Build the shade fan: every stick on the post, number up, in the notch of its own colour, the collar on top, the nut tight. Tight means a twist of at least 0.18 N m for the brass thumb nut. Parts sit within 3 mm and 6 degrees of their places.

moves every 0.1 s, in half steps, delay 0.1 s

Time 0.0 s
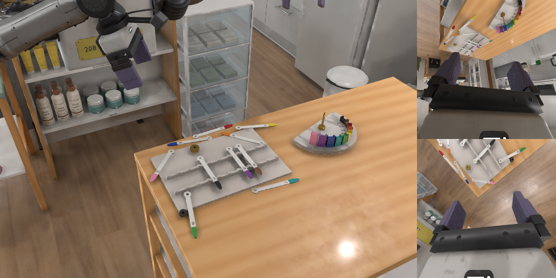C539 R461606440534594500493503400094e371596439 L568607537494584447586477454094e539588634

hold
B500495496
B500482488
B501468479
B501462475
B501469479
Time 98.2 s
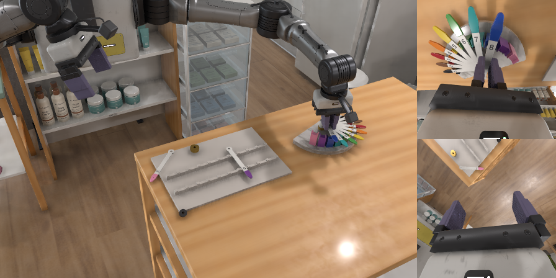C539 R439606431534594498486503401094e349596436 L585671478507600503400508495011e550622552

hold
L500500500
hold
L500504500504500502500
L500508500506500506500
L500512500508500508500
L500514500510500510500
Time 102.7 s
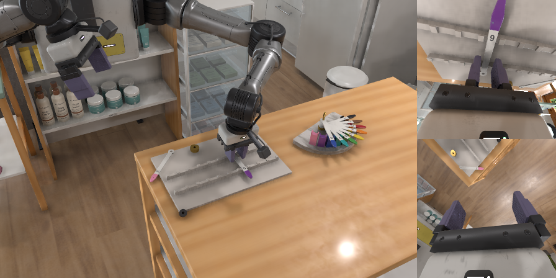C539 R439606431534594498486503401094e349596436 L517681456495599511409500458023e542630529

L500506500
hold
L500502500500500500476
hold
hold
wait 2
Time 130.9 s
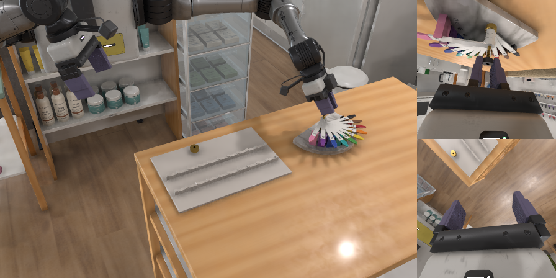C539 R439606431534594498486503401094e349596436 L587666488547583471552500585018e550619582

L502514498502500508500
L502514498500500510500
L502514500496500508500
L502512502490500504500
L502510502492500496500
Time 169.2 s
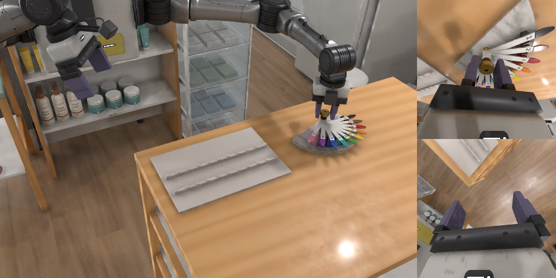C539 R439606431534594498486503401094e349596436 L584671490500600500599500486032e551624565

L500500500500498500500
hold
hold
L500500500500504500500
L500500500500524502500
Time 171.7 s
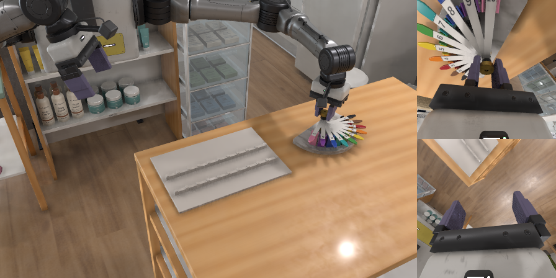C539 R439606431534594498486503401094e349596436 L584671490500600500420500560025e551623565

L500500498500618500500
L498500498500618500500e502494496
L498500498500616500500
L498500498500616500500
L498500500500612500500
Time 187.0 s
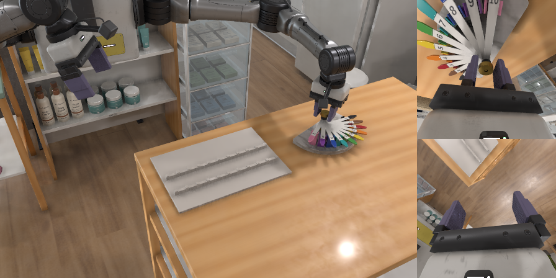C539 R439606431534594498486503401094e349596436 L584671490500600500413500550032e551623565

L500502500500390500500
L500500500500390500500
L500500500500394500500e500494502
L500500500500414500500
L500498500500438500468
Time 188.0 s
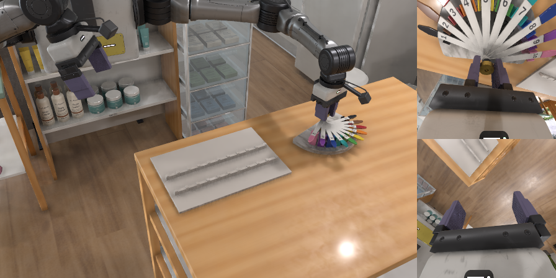C539 R439606431534594498486503401094e349596436 L584671490500600500421500438025e551623565

hold
L498500498500506500500
L498500498500514500500
L498500498500524500500
L498500498500532500500
L498500498500530500500
L498500498500522500500
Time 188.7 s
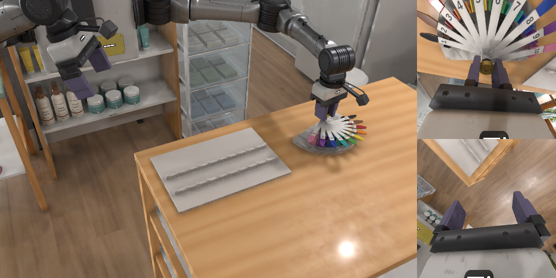C539 R439606431534594498486503401094e349596436 L584671490501600500413500450025e551623565

L498500498500512502500
hold
L498500498500502500500
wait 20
L498500498500502500521
hold
hold
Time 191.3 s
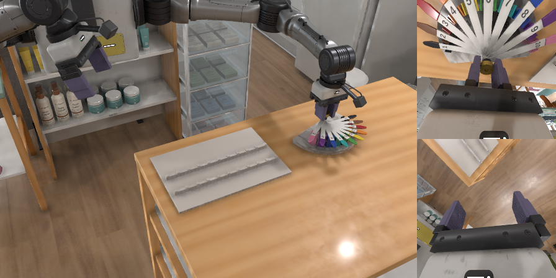C539 R439606431534594498486503401094e349596436 L584671490500600500409500459024e551623565

hold
hold
L500500500500500500500
hold
hold
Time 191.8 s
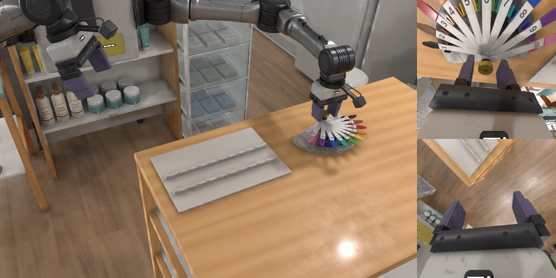C539 R439606431534594498486503401094e349596436 L584671490500600500409500459045e551623565

L500496500
L500488500
L500472500
L496450504
L486432510
L471422519
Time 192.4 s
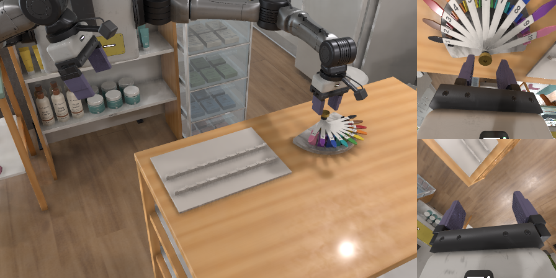C539 R439606431534594498486503401094e349596436 L583664490500600500409500459045e551622565

L455420527
L445420532
L447430534
L459448525
L474470515
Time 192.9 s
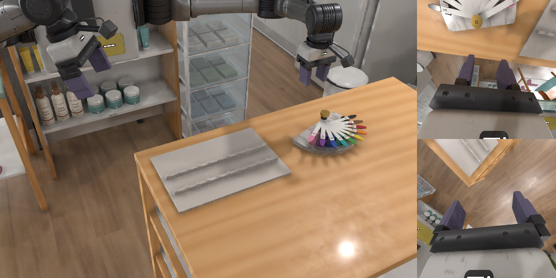C539 R439606431534594498486503401094e349596436 L572644498501600500409501459045e551617574

L488486506
hold
hold
hold
hold
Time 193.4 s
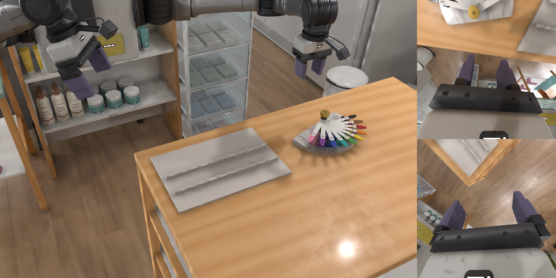C539 R439606431534594498486503401094e349596436 L569641499500600500409500459045e551616576

hold
hold
hold
hold
hold
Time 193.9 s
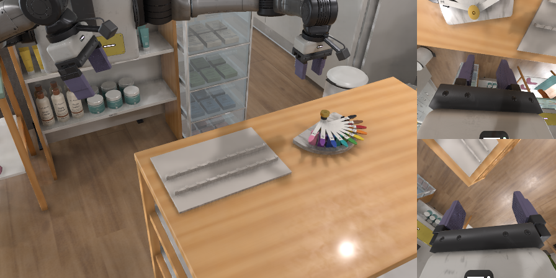C539 R439606431534594498486503401094e349596436 L569641499500600500409500459045e551616576

done
